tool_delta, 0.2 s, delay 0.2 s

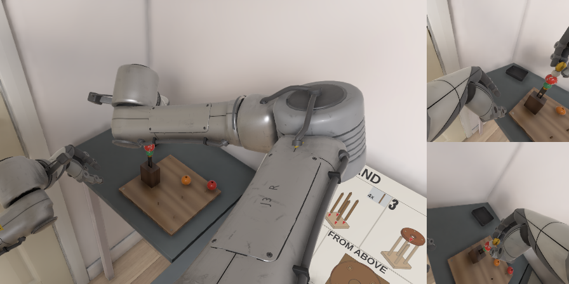R -103 551 622, -1 100 0, 17 0 98, 22, tips 15 31 134, 25 69 135, 6 70 135, -11 44 71. L -228 647 573, 61 75 27, 40 0 -92, 15, tips 15 -29 135, 17 -72 135, 7 -47 80, -11 -44 71. Base. Camera 737, 7 67 74, 99 -10 0

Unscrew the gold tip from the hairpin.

R503502500500499599498t500502500i500499500m500499500r500500500 L500499500t500500500i500500500m500500501r500500500 B500500500
